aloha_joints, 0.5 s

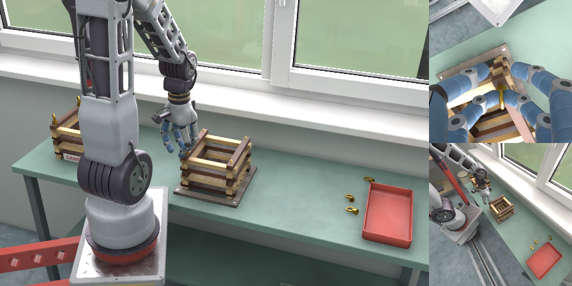R joints -62 0 143 0 37 -72, 452 260 873, -1 0 -100, -69 72 0, 24, tips 18 -20 147, 18 20 146, -18 9 146, -18 -7 145. Torso joints 296. Base. Camera 484 -894 1584, 5 86 -52, 100 -5 0
[-1.077, -0.001, 2.499, 0.009, 0.652, -1.263, 0.19, 0.018, -0.020, 0.147, 0.018, 0.020, 0.146, -0.018, 0.009, 0.146, -0.018, -0.007, 0.145, 0.296, 0.000, 0.000, 0.000]

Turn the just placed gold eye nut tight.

[-1.117, 0.033, 2.463, 0.014, 0.644, -0.017, 0.19, 0.018, -0.020, 0.147, 0.018, 0.020, 0.146, -0.018, -0.007, 0.138, -0.018, 0.009, 0.137, 0.296, 0.000, 0.000, 0.000]
